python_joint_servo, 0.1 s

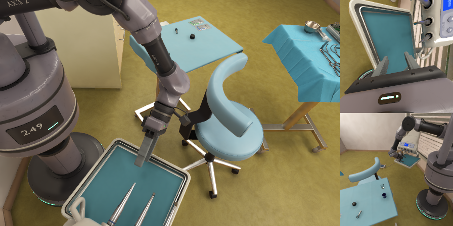R joints -46 66 87 -70 75 42, 451 178 58, 25 -70 -66, 22 -63 75, 53. Torso joints 124. Camera 653 9 665, -36 48 -80, 70 70 11
arm.servo_j([-0.795, 1.151, 1.512, -1.219, 1.315, 0.732])
arm.gripper.move(0.053)
torso.move(0.124)

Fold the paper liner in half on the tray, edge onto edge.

arm.servo_j([-0.730, 1.068, 1.608, -1.098, 1.100, 0.733])
